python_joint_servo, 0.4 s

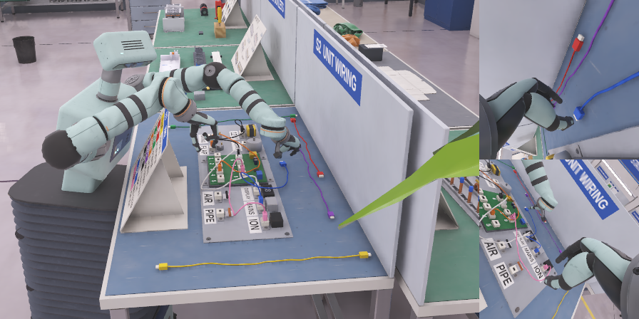R joints 116 102 -68 119 133 -79 36, 483 -253 1054, 4 2 -100, 82 57 4, 19, tips 13 17 105, 13 61 105, 5 36 62. L joints 126 24 -127 59 -118 103 -137, 663 167 851, -31 47 -83, -84 -55 0, 20, tips 13 -17 105, 13 -62 105, 5 -37 63. Torso joints 122. Base. Camera 820 -1626 1660, -16 89 -42, 99 17 -2
right.servo_j([2.024, 1.786, -1.181, 2.083, 2.316, -1.371, 0.627])
right.gripper.move(0.019)
right.move_thumb(0.013, 0.017, 0.105)
right.move_index(0.013, 0.061, 0.105)
right.move_middle(0.005, 0.036, 0.062)
left.servo_j([2.205, 0.422, -2.222, 1.030, -2.058, 1.791, -2.389])
left.gripper.move(0.020)
left.move_thumb(0.013, -0.017, 0.105)
left.move_index(0.013, -0.062, 0.105)
left.move_middle(0.005, -0.037, 0.063)
torso.move(0.122)
base.move(0.000, 0.000, 0.000)

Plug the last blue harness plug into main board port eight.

right.servo_j([2.023, 1.786, -1.181, 2.082, 2.316, -1.371, 0.625])
right.move_middle(0.005, 0.037, 0.062)
left.servo_j([2.187, 0.486, -2.216, 1.194, -2.120, 1.677, -2.281])
left.move_thumb(0.012, -0.017, 0.105)
